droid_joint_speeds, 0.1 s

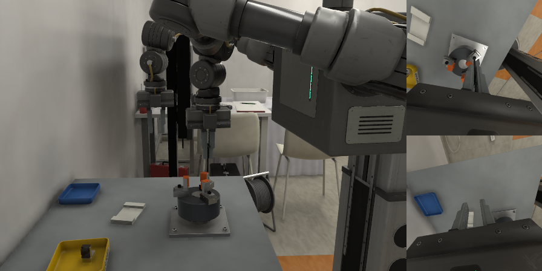R joints 118 43 -121 120 -71 12 -105, 460 -310 202, 0 0 -100, -100 3 0, 26. L joints 108 -17 -100 108 -70 12 126, 328 -96 180, 0 0 -100, -100 -1 0, 4. Torso joints 724. Base. Camera 460 784 457, -13 -96 -25, -99 13 0

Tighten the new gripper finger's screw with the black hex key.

[0.01, -0.01, 0.00, -0.02, -0.01, 0.02, -0.01, 0.76, -0.06, 0.00, 0.07, -0.01, -0.11, -0.03, 2.03, 1.00, -0.007, 0.000, 0.000, 0.00]
